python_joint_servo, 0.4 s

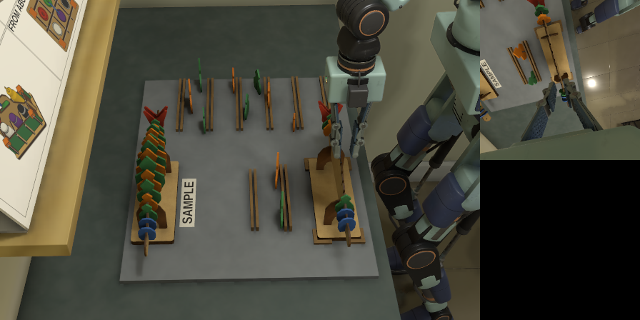R joints -71 27 -42 110 28 50 108, 391 285 214, 0 7 -100, -100 8 0, 20. Torso joints 403. Base. Camera 672 1150 1097, -6 -69 -72, -99 10 -1
arm.servo_j([-1.234, 0.471, -0.741, 1.924, 0.489, 0.878, 1.884])
arm.gripper.move(0.020)
torso.move(0.403)
base.move(0.000, 0.000, 0.000)

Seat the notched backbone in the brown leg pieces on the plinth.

arm.servo_j([-1.224, 0.477, -0.730, 1.928, 0.505, 0.863, 1.872])
